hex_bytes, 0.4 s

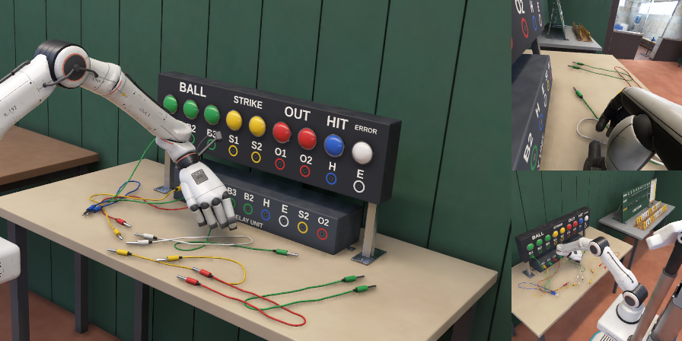R -22 724 1754, 39 91 15, 36 0 -93, 10, tips 24 44 154, 25 89 157, 9 62 105, -14 57 94, -30 55 85. Base. Camera 755, 2 30 95, 100 -7 0

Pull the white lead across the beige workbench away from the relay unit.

7CF86F85D8177F3806F3A8108367F78087DA7F58017FE7F08008007F47FD8077F2800800800
